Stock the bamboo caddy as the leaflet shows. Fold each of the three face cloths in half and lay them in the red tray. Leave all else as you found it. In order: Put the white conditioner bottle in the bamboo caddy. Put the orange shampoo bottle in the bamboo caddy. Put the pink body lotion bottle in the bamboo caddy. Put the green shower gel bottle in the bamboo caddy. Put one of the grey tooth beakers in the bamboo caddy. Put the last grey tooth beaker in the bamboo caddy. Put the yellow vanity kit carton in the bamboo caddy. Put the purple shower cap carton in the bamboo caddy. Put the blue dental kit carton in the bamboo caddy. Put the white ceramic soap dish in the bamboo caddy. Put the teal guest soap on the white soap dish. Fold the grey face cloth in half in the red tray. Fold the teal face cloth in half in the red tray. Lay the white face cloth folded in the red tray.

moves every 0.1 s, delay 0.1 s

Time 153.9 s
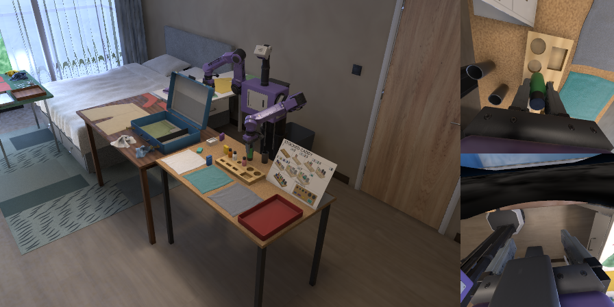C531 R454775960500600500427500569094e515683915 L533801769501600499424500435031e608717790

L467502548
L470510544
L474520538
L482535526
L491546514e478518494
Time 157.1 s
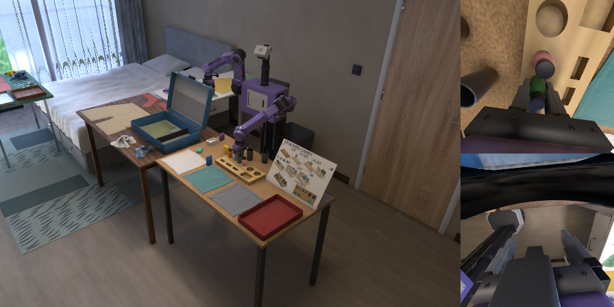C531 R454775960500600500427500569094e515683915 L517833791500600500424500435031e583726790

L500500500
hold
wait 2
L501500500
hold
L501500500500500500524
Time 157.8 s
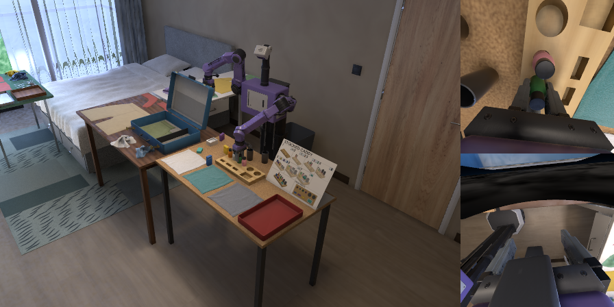C531 R454775960500600500427500569094e515683915 L517833791500600500424500435031e584727789

hold
hold
hold
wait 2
L500493500
L500486500
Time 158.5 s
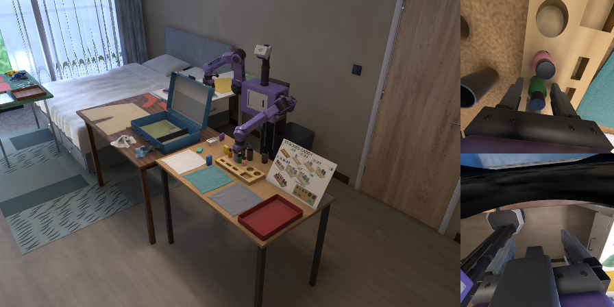C531 R454775960500600500427500569094e515683915 L518833791500600500424500435055e584726789

L500475500
L501466501
L503457504
L507453508500500500509
L516461519
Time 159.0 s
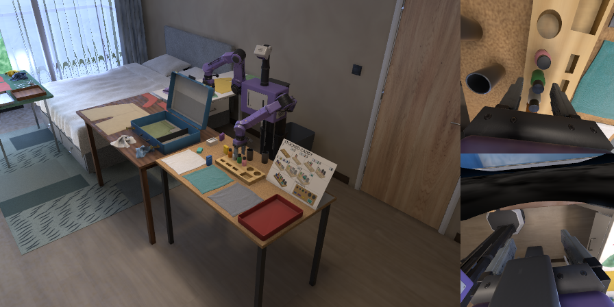C531 R454775960500600500427500569094e515683915 L518821791500600500424500435055e587721791

L525474531501500500508e526478507
L533487540e526482506
L536496543501500500507e524485506
L536505543e518488506
L534514541e510492505
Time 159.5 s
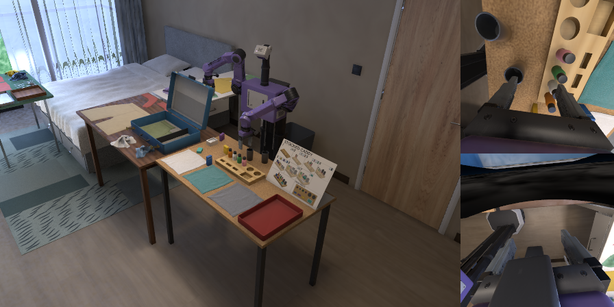C531 R455775960500600500427500569094e515683915 L529813804499600500424499435078e598711794

L525529531e495501500
L515541519e481511496
L507547509e474517493
L502545503e473520493
L501537501e478518494
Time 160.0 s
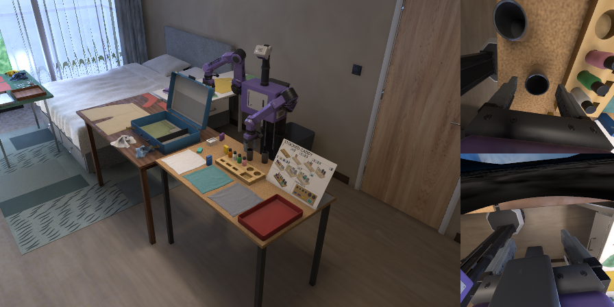C531 R454775960500600500427500569094e515683915 L537826814500600500424500435078e595712794

L501527500e483514496
L501516501e490509497
hold
L500503500
hold
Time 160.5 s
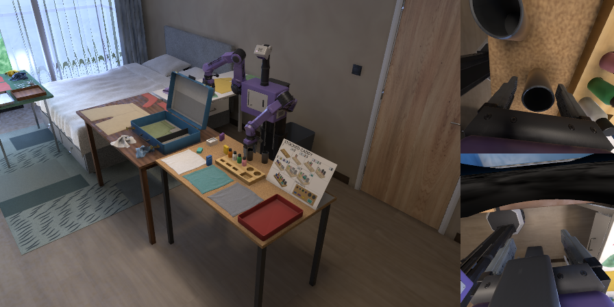C531 R454775960500600500427500569094e515683915 L537835814500600501424500435078e589717792

hold
hold
L500499500500500500497
L500499500500500500497
L500500500500500500497
L500500500
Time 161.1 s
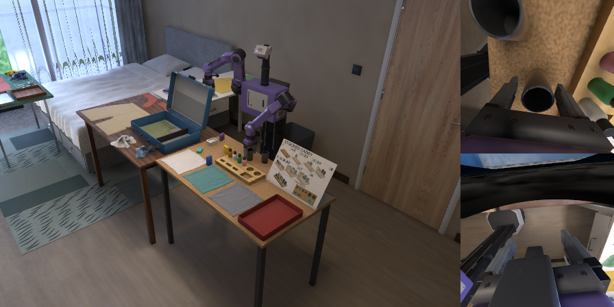C531 R454775960500600500427500569094e515683915 L537835814500600501424500435075e589717792

L500500500500500500497
hold
L500500500500500500497
hold
L500500500500500500497
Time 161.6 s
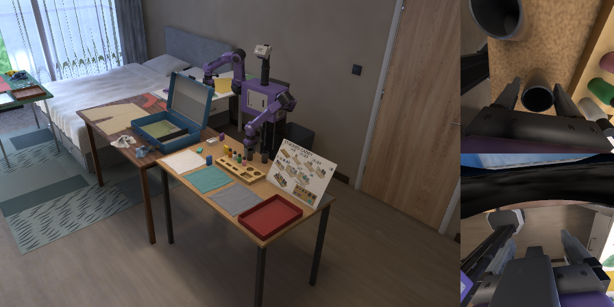C531 R454775960500600500427500569094e515683915 L537835814500600501424500435066e589717792

hold
L500500500500500500497
hold
L500500500500500500497
hold
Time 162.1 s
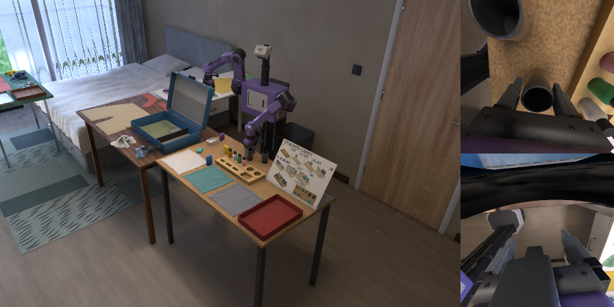C531 R454775960500600500427500569094e515683915 L537835814500600501424500435060e589717792

L500500500500500500497
hold
L500500500500500500497
hold
L500500500500500500497
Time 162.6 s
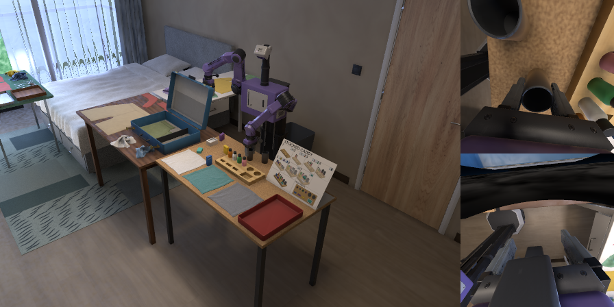C531 R454775960500600500427500569094e515683915 L537835814500600501424500435051e589717792

hold
L501500500500500500497
hold
L500500500500500500497
L500500500500500500497
L500500500500500500497
L500500500500500500497
L500500500500500500497
L500500500500500500497
L500500500500500500497
L500500500500500500497
L500500500500500500497
L500500500500500500497
L500500500500500500497
L500500500500500500497
L500500500500500500497
L500497500500500500497
L500491500500500500497
L500483500499500500497
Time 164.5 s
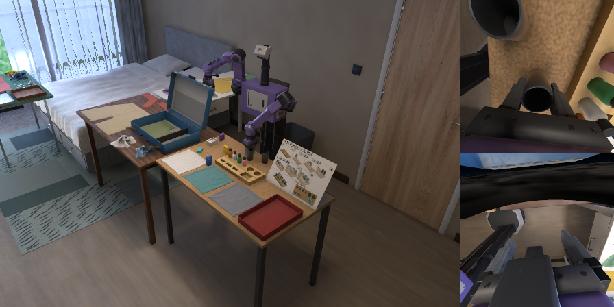C531 R454775960500600500427500569094e515683915 L537835814500600501424500435049e589717792

L501475500499500499497
L503470494499500499497
L507469483500500499497e533491501
L511474471500500500497e541497497
L516482462500500500497e543504494
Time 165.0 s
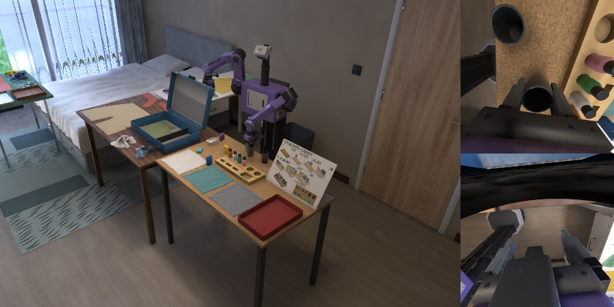C531 R454775960500600500427500569094e515683915 L538824811500600500424500435049e595712793

L518489457
L519493455
L517494453
L514494453
L505495452
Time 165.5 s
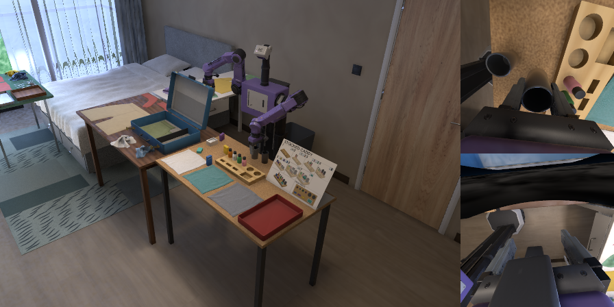C531 R454775960500600500427500569094e515683915 L545820794500600500424500435049e612715791

L495496452e502512494
L485498454
L476499457
L474504464
L477512472
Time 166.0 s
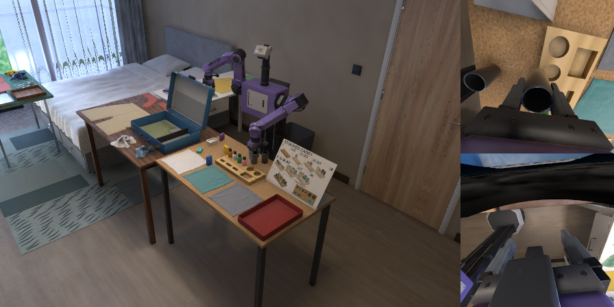C531 R455775960500600500427500569094e515683915 L541819775501600500424501435049e612719789

L484517482
L491520490
L497516496
hold
hold
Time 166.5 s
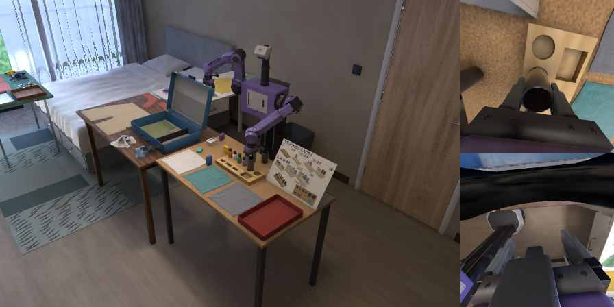C531 R454775960500600500427500569094e515683915 L536825769500600500424500435049e604724787

hold
hold
hold
hold
L500500500500500500497
L500500500500500500497
L500500500500500500497
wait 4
L499500501
L499501501
L498503500501500500500
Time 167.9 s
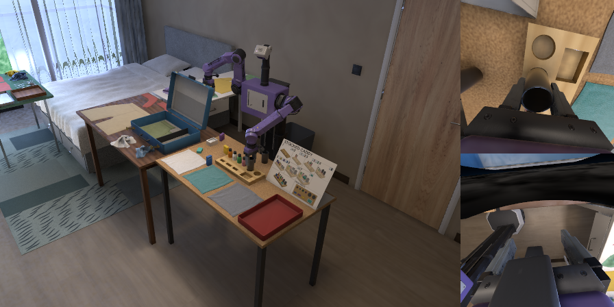C531 R454775960500600500427500569094e515683915 L536826769500600500424500435049e603724787

L499505500
L499506500
L500507500
L500507500
L500507500
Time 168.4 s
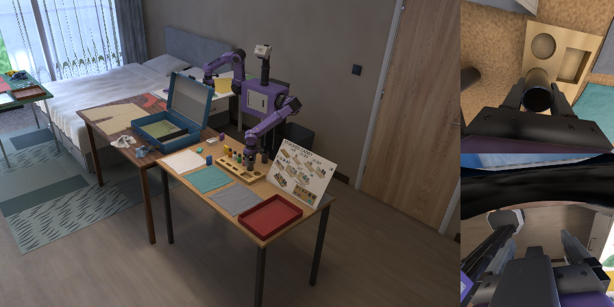C531 R454775960500600500427500569094e515683915 L536828769500600501424501435049e602725786

L500507500
L500507500
L500507500
L500507500e501506498
L500507500
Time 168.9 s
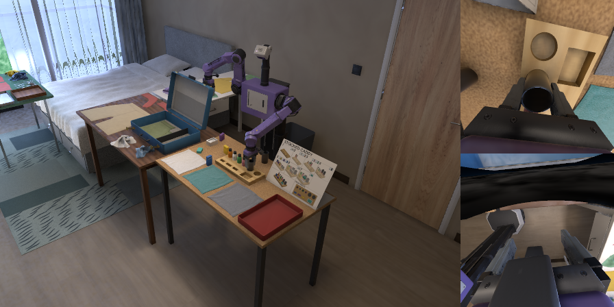C531 R454775960500600500427500569094e515683915 L536831769500600501424501435049e601726786

L500508501
L500506501
L500504500
L500500500
hold
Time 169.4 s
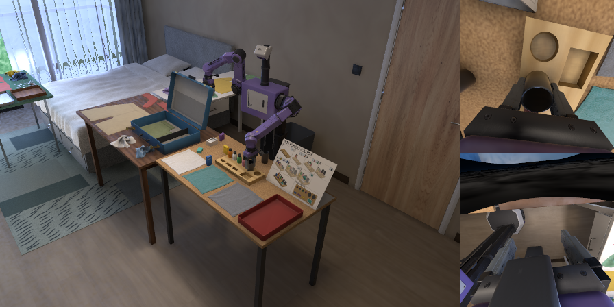C531 R455775960500600500427500569094e515683915 L536833769500600500424500435049e601728785

hold
hold
hold
hold
L500500500500500500523
hold
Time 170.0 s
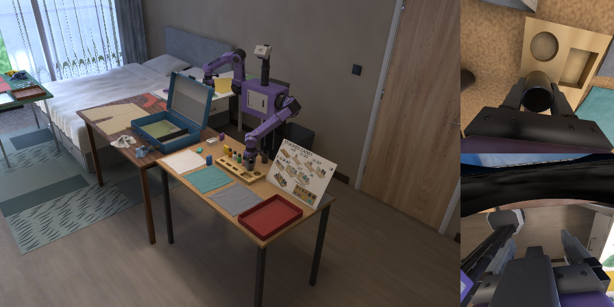C531 R455775960500600500427500569094e515683915 L536833769500600500424500435049e601728785

hold
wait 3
L500493501
L500485501
L500474500
L501466501
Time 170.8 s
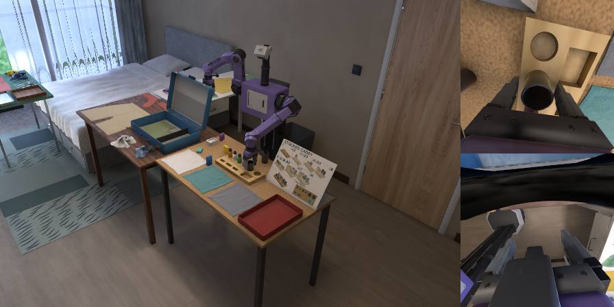C531 R454775960500600500427500569094e515683915 L536831769500600500424500435072e601727786

L506459507
L512458515
L521469527e533482510
L529483537500500500503
L535494545
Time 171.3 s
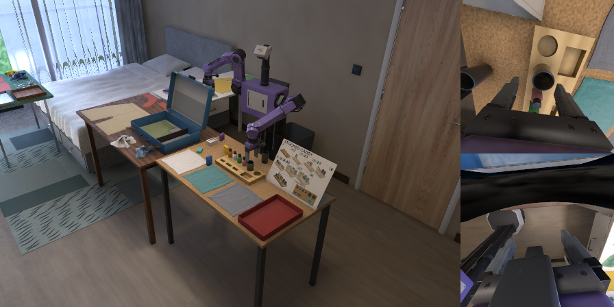C531 R454775960500600500427500569094e515683915 L539816772500600500424500435072e609719789

L537499547
L537500549e537495511
L537501549e537498512
L537502550e536500512
L536506547500500500503e532502511
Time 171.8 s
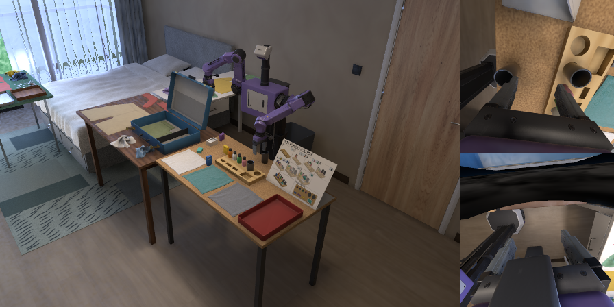C531 R454775960500600500427500569094e515683915 L553815791499600500424499435075e625716793

L528520538e516506503
L519535526e498511493
L510545514e484515485
L504545506e479517483
L502537502
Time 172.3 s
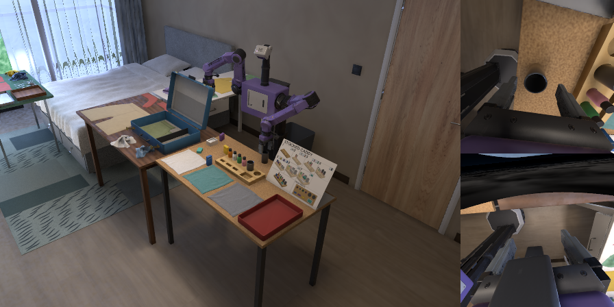C531 R455775960500600500427500569094e515683915 L564824805499600499424499435078e630719794

L501528501
L501517500
L500508500
hold
hold
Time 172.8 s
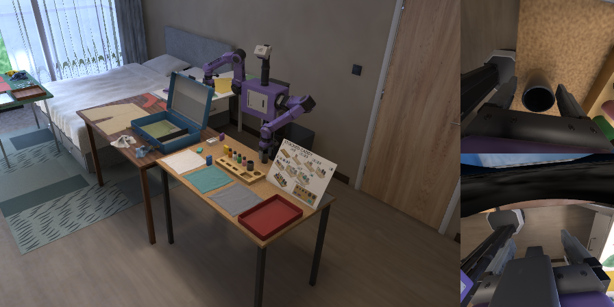C531 R455775960500600500427500569094e515683915 L564835805500600500424499435078e624723789

hold
hold
L500500501500500500497
hold
L500500500500500500497
L500500500
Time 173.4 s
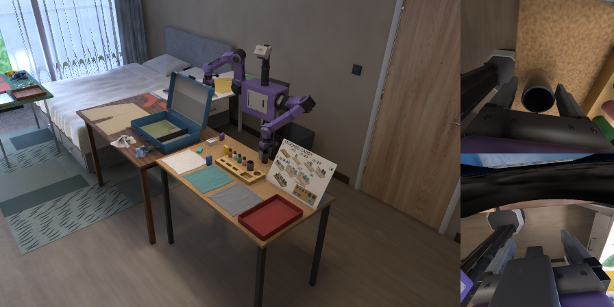C531 R455775960500600500427500569094e515683915 L564835805499600500424499435075e624723789

L500500500500500500497
hold
L500500500500500500497
hold
L500500500500500500497
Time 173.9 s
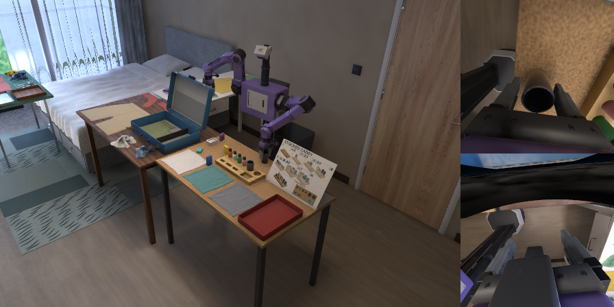C531 R454775960500600500427500569094e515683915 L564835805499600500424499435067e624723789

hold
L500500500500500500497
hold
L500500500500500500497
hold
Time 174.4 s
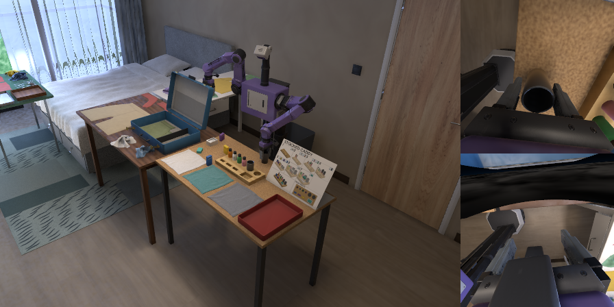C531 R454775960500600500427500569094e515683915 L564835805499600500424499435061e624723789

L500500500500500500497
hold
L500500500500500500497
hold
L500500500500500500497
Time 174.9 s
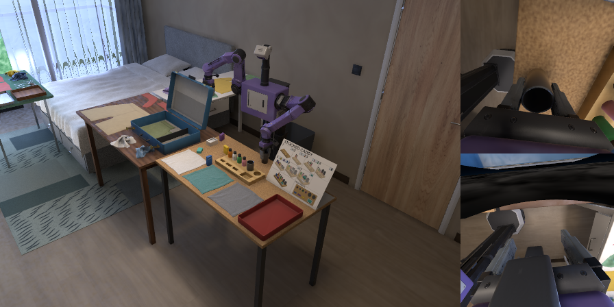C531 R454775960500600500427500569094e515683915 L564835805499600500424499435052e624723789

hold
L500500500500500500497
hold
L500500500500500500497
L500500500500500500497
L500499500500500500497
L500499500500500500497
L500500500500500500497
L500500500500500500497
L500500500500500500497
L500500500500500500497
L500500500500500500497
L500500500500500500497
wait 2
L500493500
L499486499500500500497
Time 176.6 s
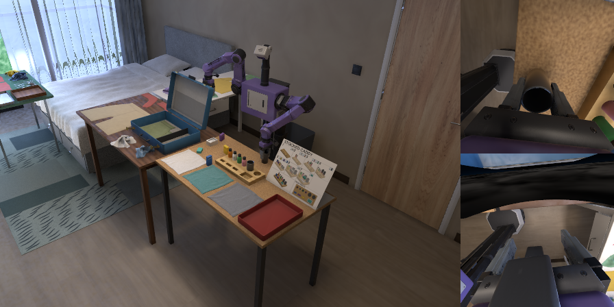C531 R454775960500600500427500569094e515683915 L564835805500600500424500435050e624723789

L498477497500500500497e512491508
L495470493500500500497e514489510
L491466484500500499497e513489510
L487464475500500499497
L483466467500500500497
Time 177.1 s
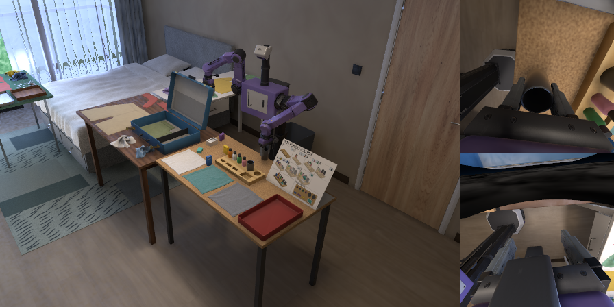C531 R455775960500600500427500569094e515683915 L563826803500600500424500435050e628720792

L481468462
L480470459500500500497
L481472457500500500497e491496499
L482477454500500500497e489499496
L483482452500500500497e487502494
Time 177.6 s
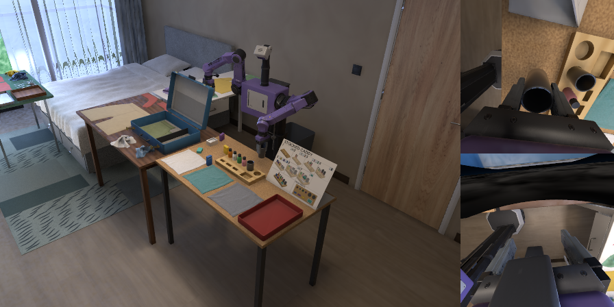C531 R454775960500600500427500569094e515683915 L555813788500600500424500435050e628717794

L486489450500500500497e485505492
L488494448
L490498447
L490502448
L492516458
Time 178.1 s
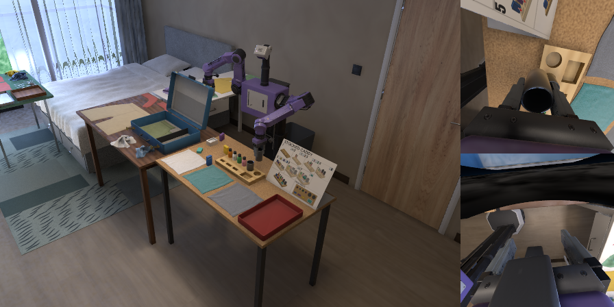C531 R454775960500600500427500569094e515683915 L549809768500600501424501435050e622718791

L495530470
L497539483
L499539492e489518491
L500533498
L501525501
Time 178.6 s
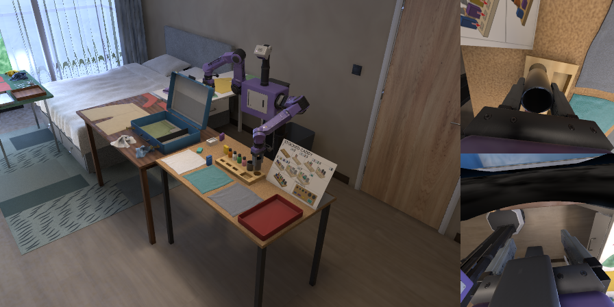C531 R454775960500600500427500569094e515683915 L547819755500600500424501435050e613724787

L500516501
hold
hold
L500500500
hold
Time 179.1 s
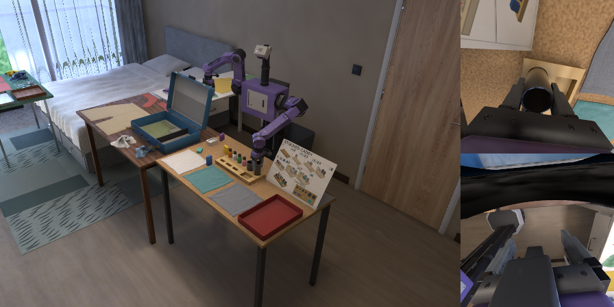C531 R454775960500600500427500569094e515683915 L547826755500600500424500435050e612727786

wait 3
L500501500
L500503500
L500505500
L500506500
L500507500
L500507500
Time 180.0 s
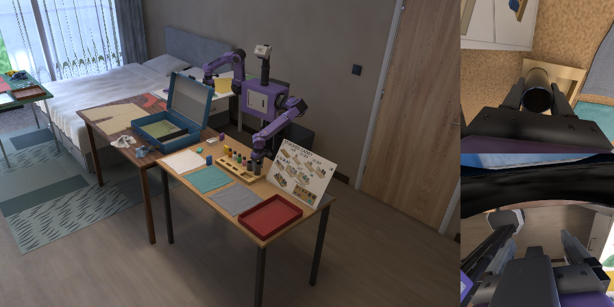C531 R454775960500600500427500569094e515683915 L547827755500600500424500435050e611728785

L500507500
L500507500
L500507500
L501507500
L500508500
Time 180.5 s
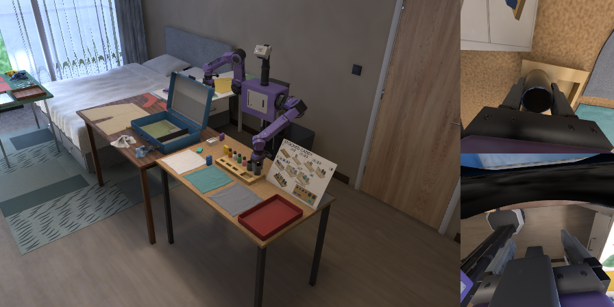C531 R454775960500600500427500569094e515683915 L547830755500600500424500435050e610729785

L500508500
L500508500
L500505500
hold
L500500500
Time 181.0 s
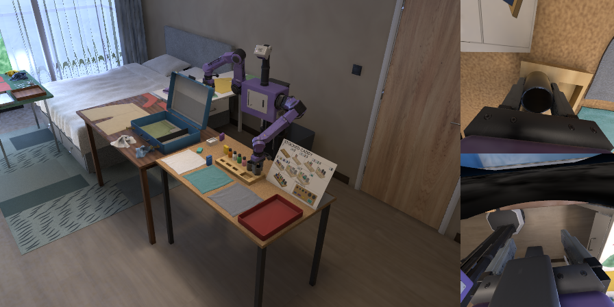C531 R454775960500600500427500569094e515683915 L547833755500600500424500435050e609730785

hold
hold
hold
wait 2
L500500500500500500522
hold
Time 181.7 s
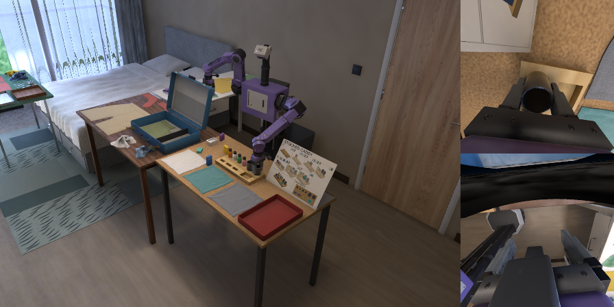C531 R454775960500600500427500569094e515683915 L547833755500600500424500435050e609730785

hold
hold
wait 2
L500493501
L500485501
L500474500
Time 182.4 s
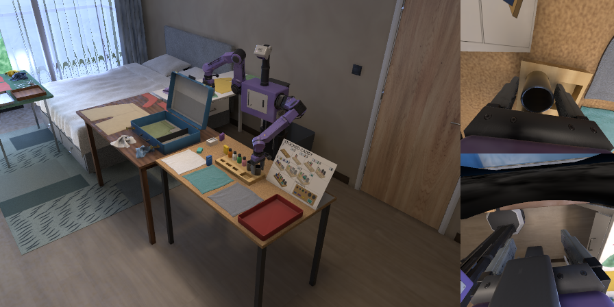C531 R454775960500600500427500569094e515683915 L547832755500600500424500435072e609730785

L500465501
L499456502
L496451506500501500497
L488458518e505481509
L479470531e495482508
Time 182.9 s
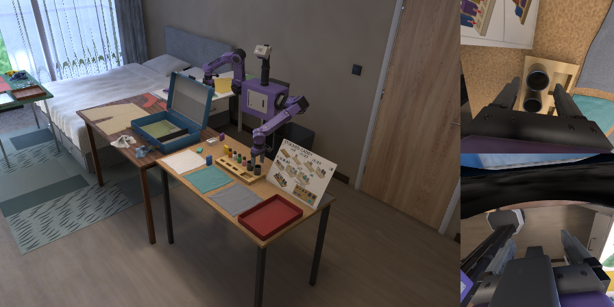C531 R455775960500600500427500569094e515683915 L546817756500600500424499435069e613723787

L472485542500502499500e484485506
L468493547500502499496
L466498549
L466500549500502500500
L467500550
